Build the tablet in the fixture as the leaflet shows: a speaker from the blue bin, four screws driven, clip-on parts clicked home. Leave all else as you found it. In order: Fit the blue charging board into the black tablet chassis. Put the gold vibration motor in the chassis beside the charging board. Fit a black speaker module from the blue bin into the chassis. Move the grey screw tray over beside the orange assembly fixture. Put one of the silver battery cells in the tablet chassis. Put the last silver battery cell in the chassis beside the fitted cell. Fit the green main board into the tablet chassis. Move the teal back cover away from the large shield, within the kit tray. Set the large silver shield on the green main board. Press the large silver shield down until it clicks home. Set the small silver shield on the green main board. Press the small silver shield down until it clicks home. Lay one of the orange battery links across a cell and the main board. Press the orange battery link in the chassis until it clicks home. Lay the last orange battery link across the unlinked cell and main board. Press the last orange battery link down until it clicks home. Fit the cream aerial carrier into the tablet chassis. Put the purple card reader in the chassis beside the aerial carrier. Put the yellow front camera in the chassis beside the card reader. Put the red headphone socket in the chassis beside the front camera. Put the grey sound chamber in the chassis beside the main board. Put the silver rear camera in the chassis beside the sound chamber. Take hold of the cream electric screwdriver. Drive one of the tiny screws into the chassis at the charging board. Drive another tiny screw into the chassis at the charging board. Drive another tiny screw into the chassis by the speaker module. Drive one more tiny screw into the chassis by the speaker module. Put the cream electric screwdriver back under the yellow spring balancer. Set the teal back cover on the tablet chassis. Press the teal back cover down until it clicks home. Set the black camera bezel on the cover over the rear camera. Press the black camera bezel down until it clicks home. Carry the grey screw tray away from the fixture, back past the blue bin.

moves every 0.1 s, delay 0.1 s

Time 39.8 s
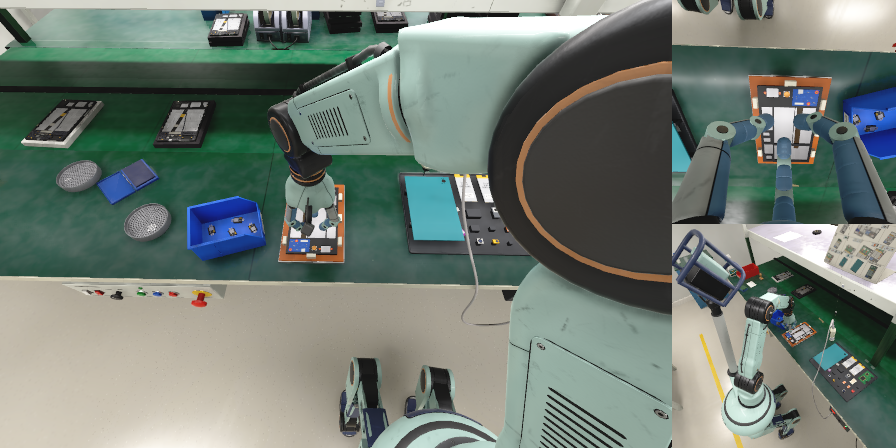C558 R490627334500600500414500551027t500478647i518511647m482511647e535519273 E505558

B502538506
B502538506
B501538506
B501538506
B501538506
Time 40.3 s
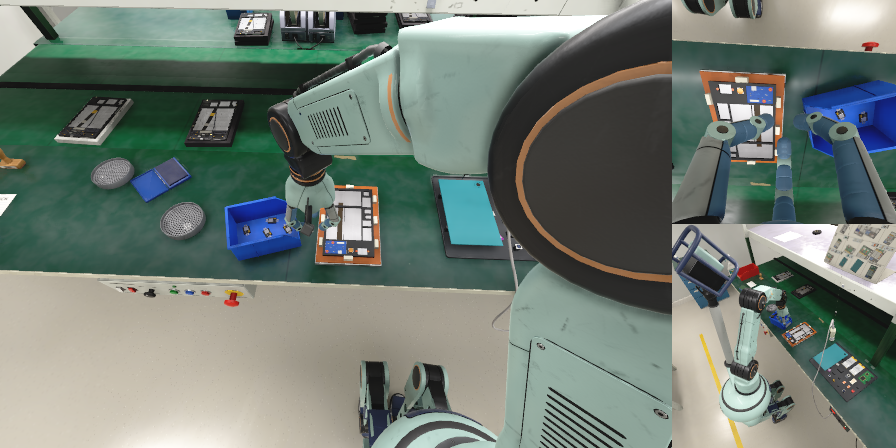C558 R491627333500600500414500551027t500478647i518511647m482511647e536519272 E505558

B501537506
B501535506
B501534506
B501533506
B501530505
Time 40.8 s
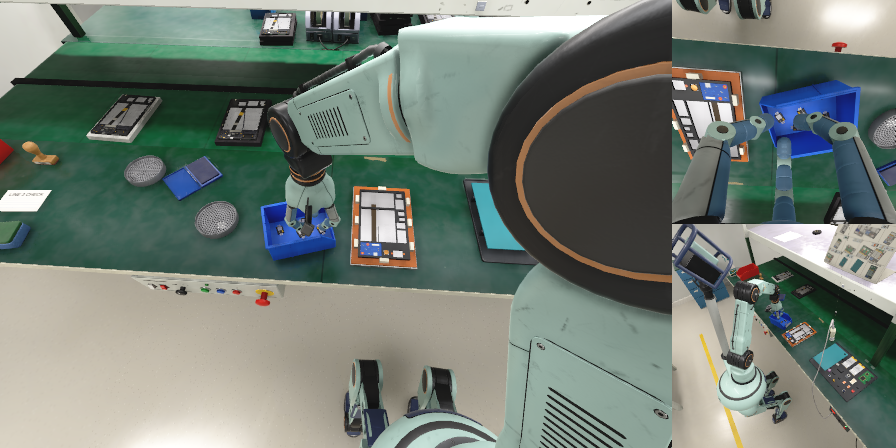C558 R491627334500600500414500551027t500478647i518511647m482511647e535519273 E505558

B501526504
B501524504
B501521504
B501518503
B501514502
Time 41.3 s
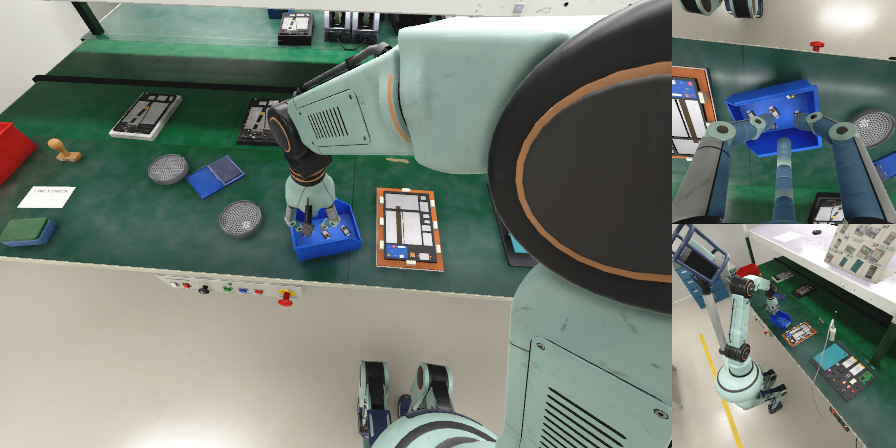C558 R491627333500600500414500551027t500478647i518511647m482511647e535519273 E505558

B501511501
B500507501
B500503501
hold
hold
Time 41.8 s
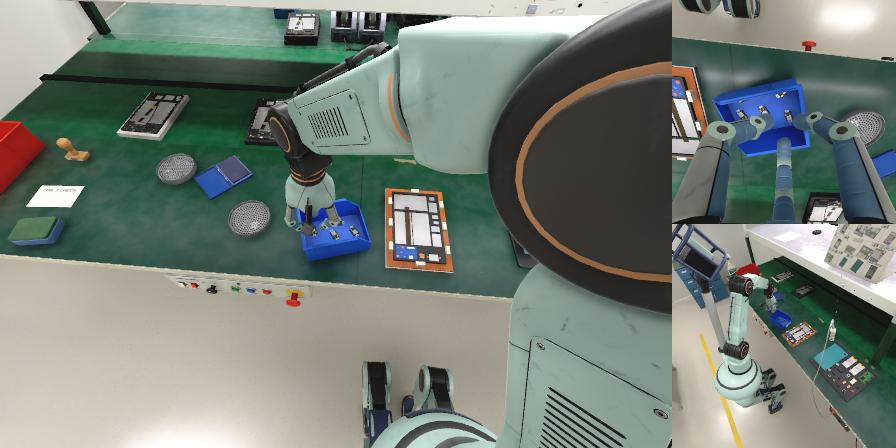C558 R491627334500600500414500551027t500478647i518511647m482511647e534519273 E505558

hold
hold
R512502508499509499500
R525506517498518498500
R529515520498521498500
R525524517499519498500
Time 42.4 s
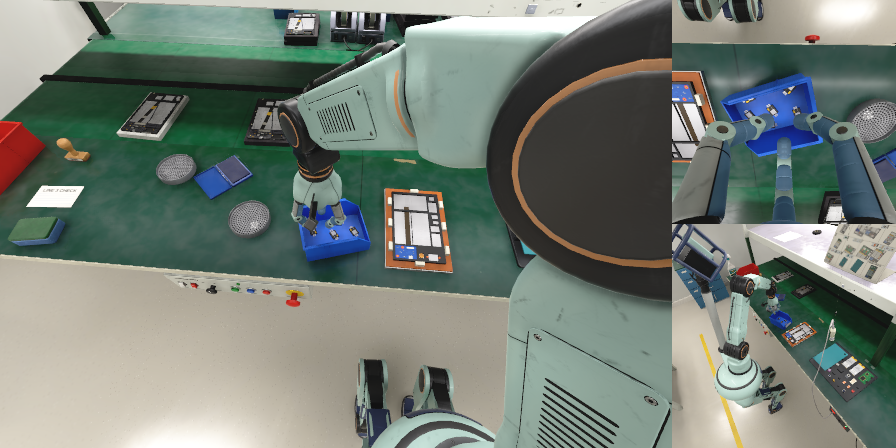C558 R496628337501600499421502562027t500478647i518511647m482511647e534520275 E505558

R515529510499512498500
R505528503
R500525500
R500521500
R500515500
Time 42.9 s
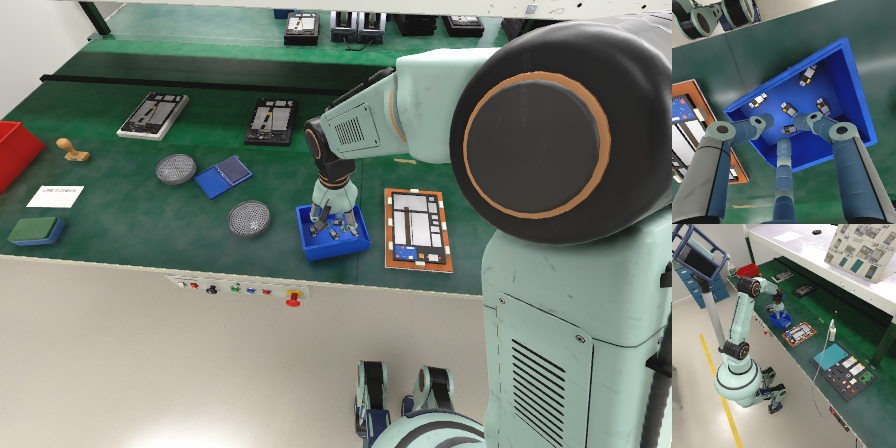C558 R503642341503600496434505575027t500478647i518511647m482511647e533526283 E505558

R500510500
R500505500
hold
hold
hold
hold
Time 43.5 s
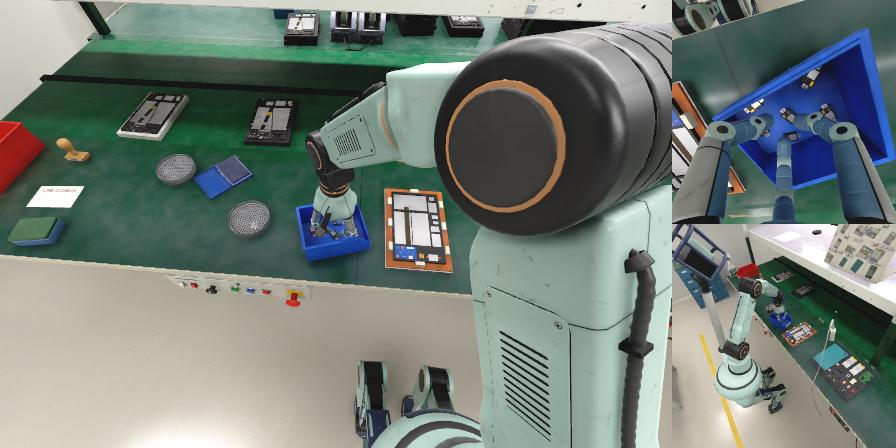C558 R503647341503600497434505575027t500478647i518511647m482511647e532528285 E505558

R499507500t500502499i498498499m502498499
R498514501500501500500t500505498i494496497m506496497
R498516501t500501499i498499499m502499499
R499513501t500503499i496498498m504498498
R500511500t500503499i496498498m504498498
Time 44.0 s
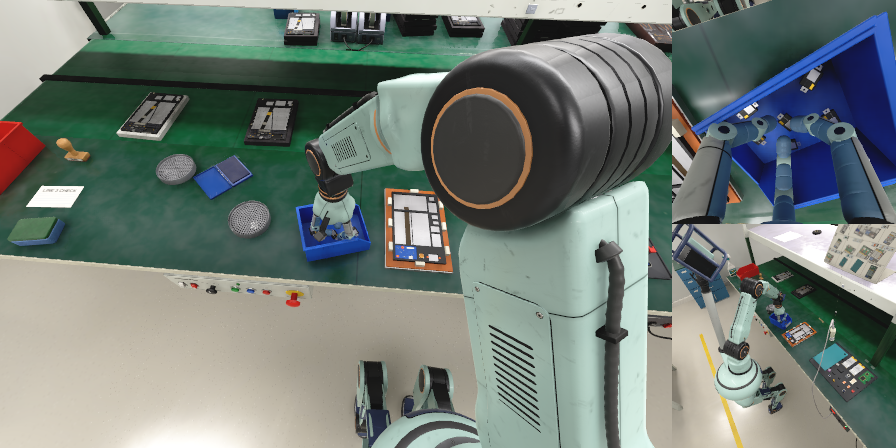C558 R502652342503600496434505575019t500481645i515508645m485508645e531531287 E505558

R500509500i496498499m504498499
R500507500
R500505500t500498502i504502503m496502503
Rt500499501i502501501m498501501
Rt500502500i499499500m501499500
Ri499499500m501499500
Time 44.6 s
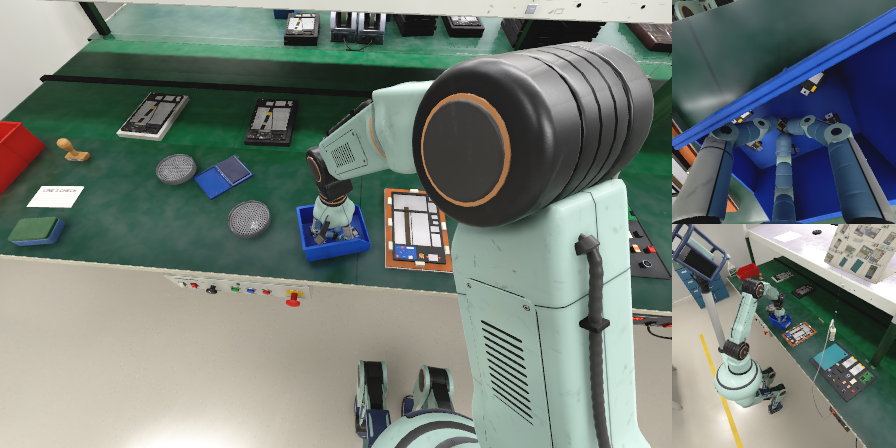C558 R502655342503600497434504575011t500484645i510506643m489506643e530533289 E505558

hold
Rt500502499i498499500m502499500
hold
hold
Rt500501500
hold
hold
Rt500501500i500500501m500500501
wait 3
R501502499
R501501499
Rt500502499i499500500m501500500
R500501500t500501500i501500501m499500501
Rt500501500i500500501m500500501
Rt500501500i499500500m501500500
R500500500i499500500m501500500
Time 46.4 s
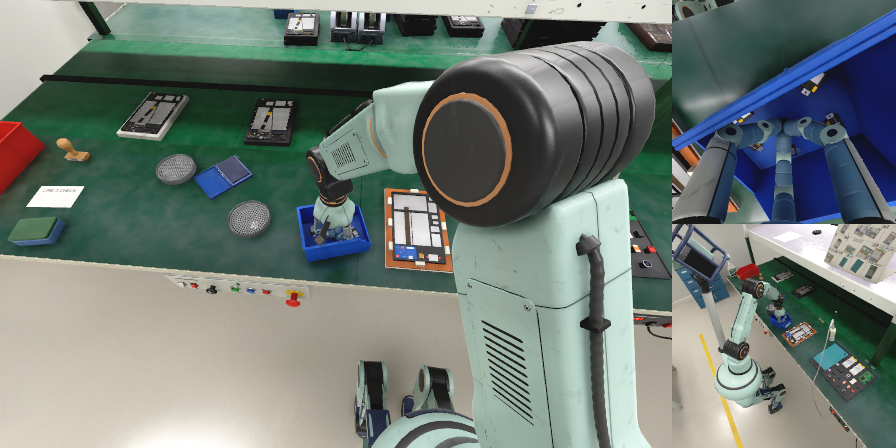C558 R502655342503600497434504575002t500489644i507504643m493504643e530532289 E505558

R500499500t500501500i499499500
R500497500m501499500
R500495500t500501500i498499500m502499500
R500494500t500500502i501501503m499501503
R500492500t500501502i500501503m500501503
R500490500t500502502i499500502m501500502
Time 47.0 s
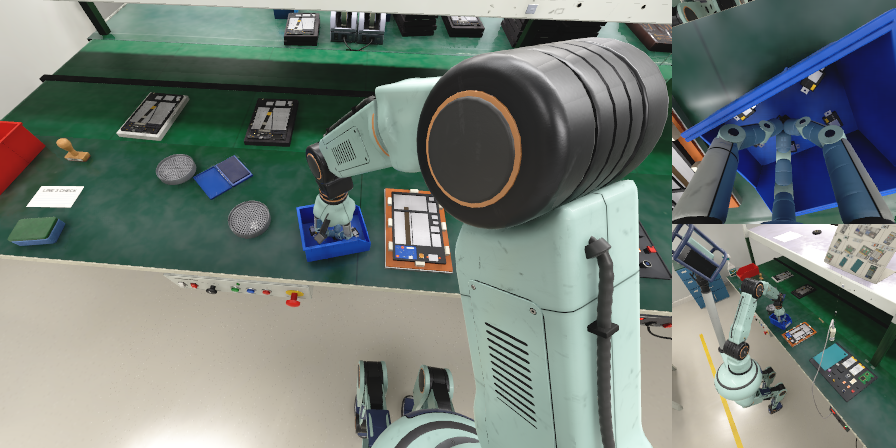C558 R503653342503600497434505575003t500490646i508504646m492504645e531532288 E505558

R500490500t500504501i496498501m504498501
R500494500t500505500i496498500
Rt500503499i496498498m503498498
Rt500506497i493496496m507496496
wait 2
R500497500t500503498i495497497m505497497
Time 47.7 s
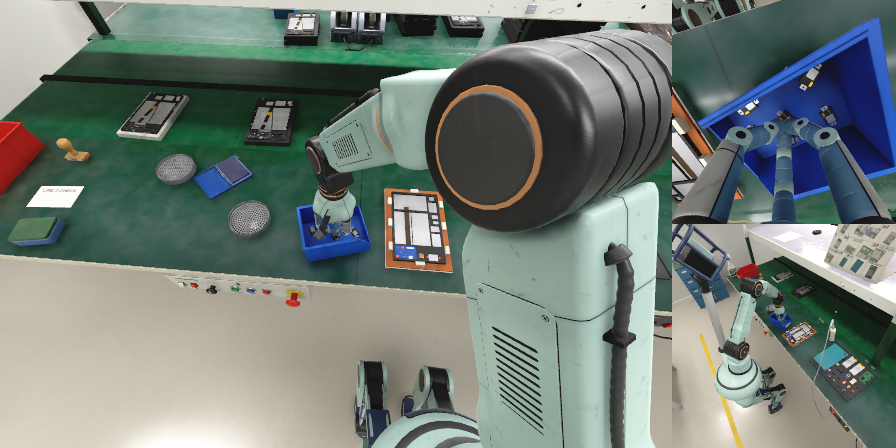C558 R503650342503600497434505575000t500493647i506504647m494504647e531530287 E505558

R500495500t500496499i502501498m498501498
R499494500t500489500i509505499m491505499
R499495500t500487500i512507500m488507500
R500497500
hold
